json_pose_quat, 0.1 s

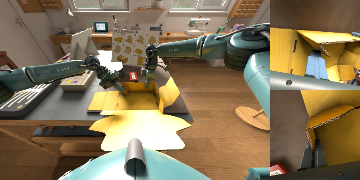R 548 -74 52, -6 7 -100, -100 -2 5, 3. L 503 75 55, 1 -61 -80, 2 -79 61, 0. Base. Head 0 42. Camera 111 0 407, 75 0 -67, 0 -100 0
{"right": {"position": [0.548, -0.074, 0.052], "rotation": [0.005, -0.714, 0.699, 0.043], "gripper": 0.003}, "left": {"position": [0.503, 0.075, 0.055], "rotation": [0.320, 0.947, 0.011, -0.001], "gripper": 0.000}, "base": [0.000, 0.000, 0.000], "head": [0.001, 0.732]}

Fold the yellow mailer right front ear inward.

{"right": {"position": [0.549, -0.074, 0.042], "rotation": [0.006, -0.715, 0.698, 0.041], "gripper": 0.000}, "left": {"position": [0.518, 0.062, 0.053], "rotation": [0.321, 0.947, 0.012, -0.001]}}
